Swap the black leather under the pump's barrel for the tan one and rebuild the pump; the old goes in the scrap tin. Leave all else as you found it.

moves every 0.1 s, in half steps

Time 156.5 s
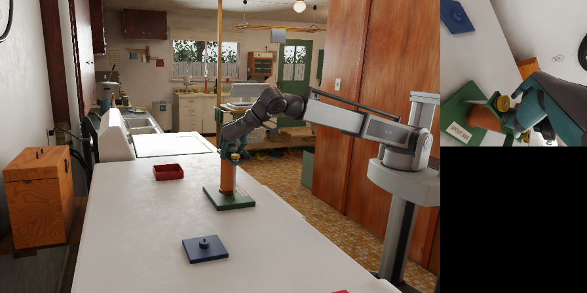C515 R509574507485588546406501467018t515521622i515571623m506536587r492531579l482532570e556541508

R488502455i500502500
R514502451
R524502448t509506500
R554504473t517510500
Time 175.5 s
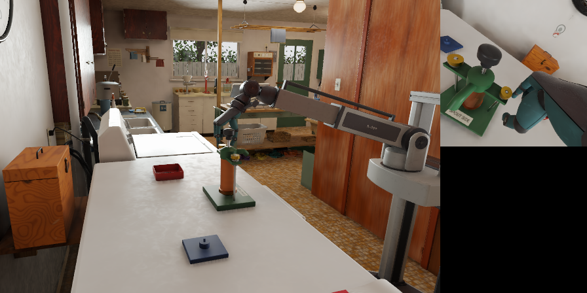C515 R505573543504599490405500468019t515521622i515574623m506536587r492531579l482532570e544537562

R440504459
R488504455
R512502449t503503500
R522502448t510506501
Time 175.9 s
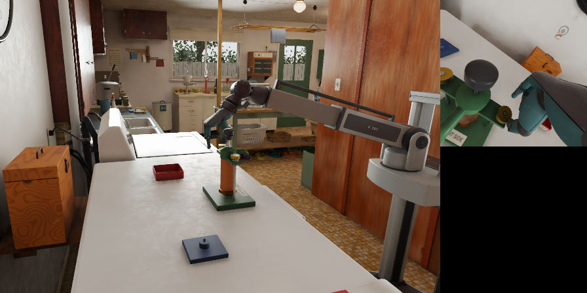C515 R498573536504599491405501468024t503516621i515574623m506536587r492531579l482532570e537537555

R552504471t518508501
R576504499t523514501
R551504534
R508502549t501501500
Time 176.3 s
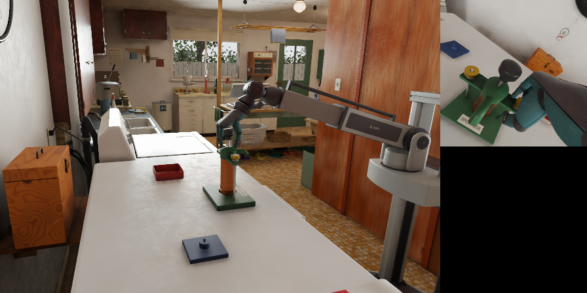C515 R510574534503599490405500468017t519524622i515574623m506536587r492531579l482532570e549538555

R482502552t497498500
R472502554t496497500
R446502529i497488500
R425502488i499490500
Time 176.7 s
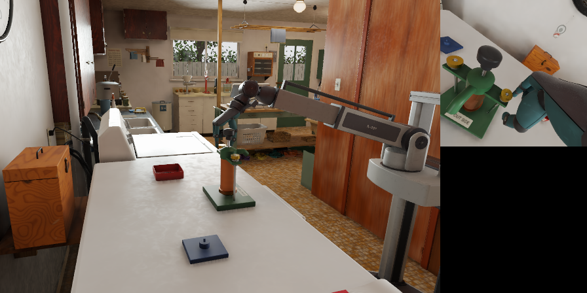C515 R504573543504599490405500468019t516522622i515575623m506536587r492531579l482532570e543537562

R444504461i499498500
R486504453i500501500
R512502449
R522504450t510505500
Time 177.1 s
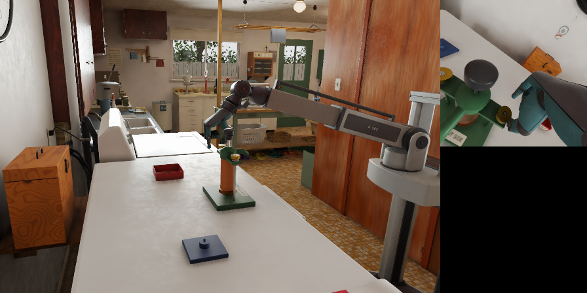C515 R499573536504599491405501468025t500515621i515573623m506536587r492531579l482532570e537537555

R552504471t518508501
R576504499t522513500
R551504532t512509499
R508502547t501501500
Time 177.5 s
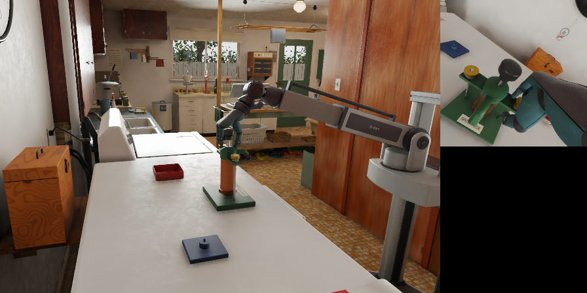C515 R510574534503599490405500468017t519523621i515574623m506536587r492531579l482532570e549538555

R484502551t497498501
R473504556
R446502529i498488500
R425502486t499499500i500490500
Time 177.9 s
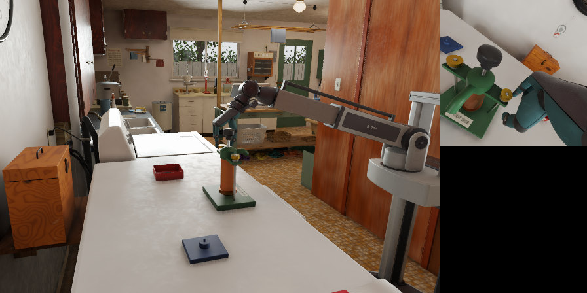C515 R504574543504599490405500468020t516521622i515575623m506536587r492531579l482532570e543538562

R444504461i500498500
R486504455
R512502449i500502500
R522502448t510506500
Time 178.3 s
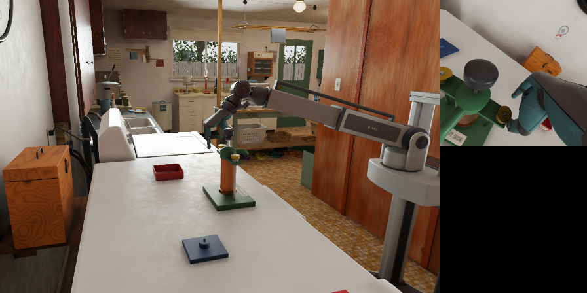C515 R499574536504599491405501468026t500514621i515573623m506536587r492531579l482532570e537537555

R554502471t518510501
R576504501t522515500
R551504534t510509499
R508502549t500501500
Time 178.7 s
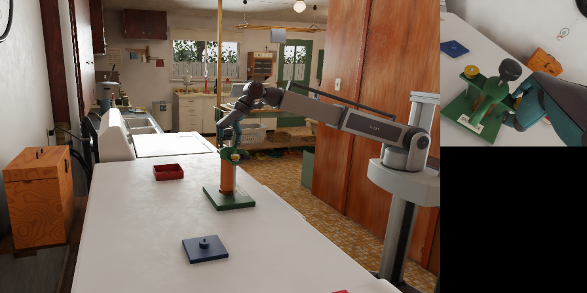C515 R510574533503599490405500468017t518523622i515574623m506536587r492531579l482532570e549538555

R482502552t497498500
R473504556t496497500i498496499
R446502529i498488500
R425502486i499490499
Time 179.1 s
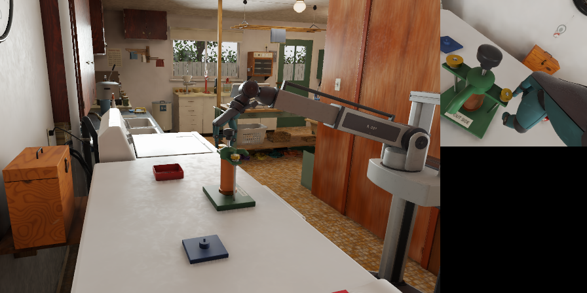C515 R504574543504599490405500468020t516521622i516575623m506536587r492531579l482532570e543538562

R444504461i499498500
R486504453
R512502449t503503500i500502500
R524502448t510506500
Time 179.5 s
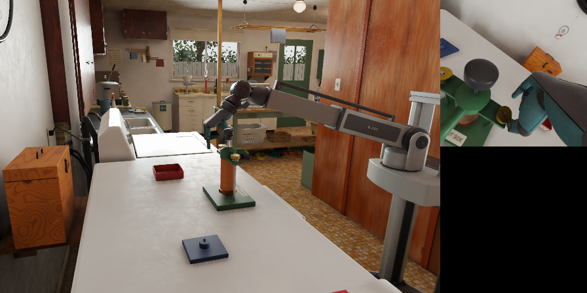C515 R499574536504599491405501468025t500515621i515573623m506536587r492531579l482532570e537538555

R554502471t518509501
R576504499t523513501
R551504534t512509499
R508502549t501501500
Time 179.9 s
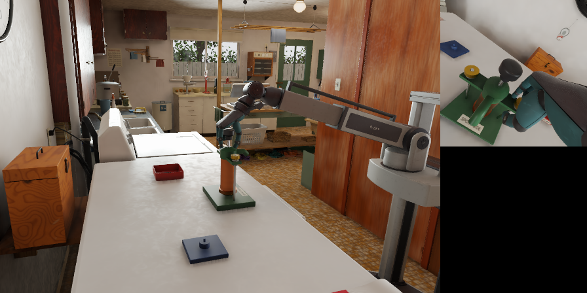C515 R510574534503599490405500468017t519524622i515574623m506536587r492531579l482532570e549538555

R484502551t497498500
R472504554i498495500
R446504529i498488500
R425502486t499499500i500490500
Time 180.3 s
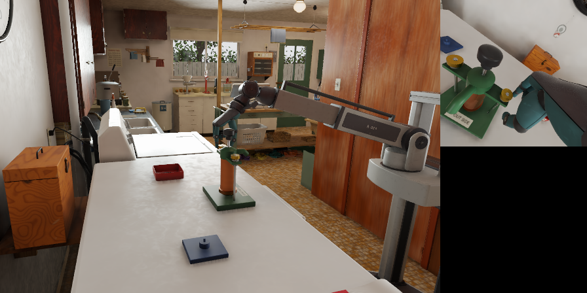C515 R504574543504599490405500468019t516522622i515575623m506536587r492531579l482532570e543538562

R444502461i499498500
R486502455i499501500
R512502449i500502500
R522504448t510506500
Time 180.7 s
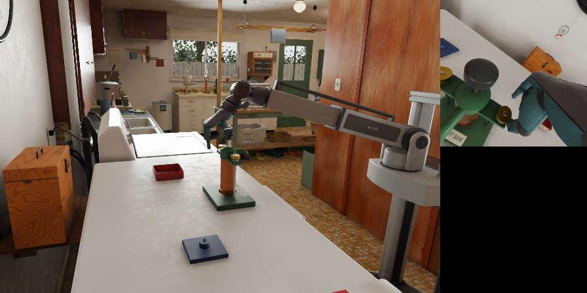C515 R499574536504599491405501468025t500515621i515573623m506536587r492531579l482532570e537538555

R554504471t518508501
R578504499t523513501
R551504532t513510499
R508502549t501501500
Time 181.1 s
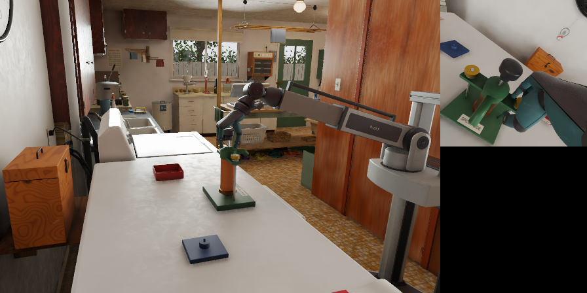C515 R510574534503599490405500468017t519524622i515574623m506536587r492531579l482532570e549538555

R482502552t497498500
R473502556
R446502529i498489500
R425502486t499499500i499490500
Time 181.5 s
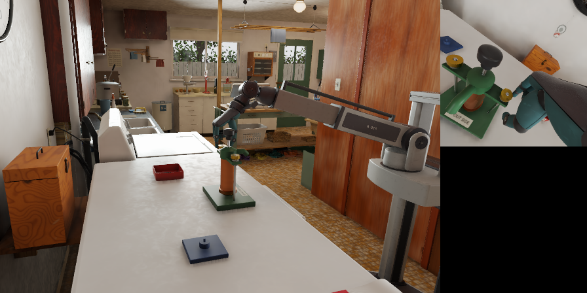C515 R506574543504599490405500468020t516522622i515577623m506536587r492531579l482532570e543538562

R444504461i499498500
R486502455
R514502449i500502500
R524502448t510506501
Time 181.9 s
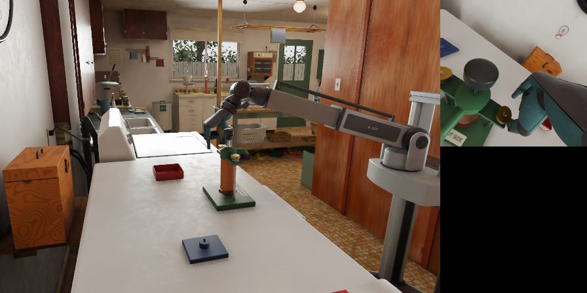C515 R498574536504599491405501468024t499516620i515573623m506536587r492531579l482532570e537538555

R554502471t518508501
R580502499t527510502
R555504527t521511500
R508504547500502500500t503501500
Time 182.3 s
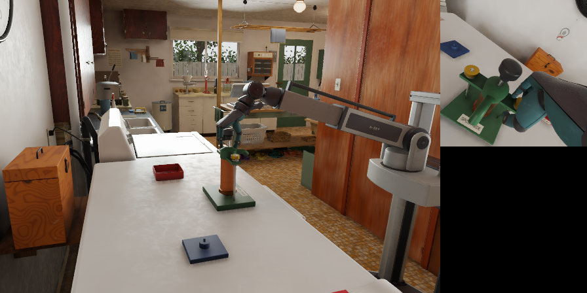C515 R510574534503599490405500468017t520524622i515574623m506536587r492531579l482532570e549538555

R484504551t496498500
R481502558t494497500
R488502545i498490500
R498502518i499488499
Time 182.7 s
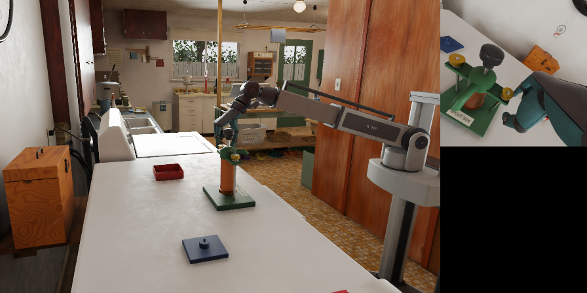C515 R508574543503599490405500468021t516522622i515579623m506536587r492531579l482532570e547538563

Ri499496500
Ri499500500
R496502500i500502500
hold
